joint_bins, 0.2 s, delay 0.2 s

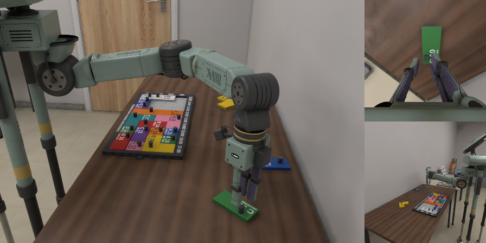R joints 8 99 90 71 81 93 155, 671 -431 63, -1 0 -100, 82 57 0, 28. Torso joints 548. Base. Camera 452 -954 517, 14 89 -44, 99 -15 1

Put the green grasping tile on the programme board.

128 126 129 128 130 126 128 59 128 128 128 128
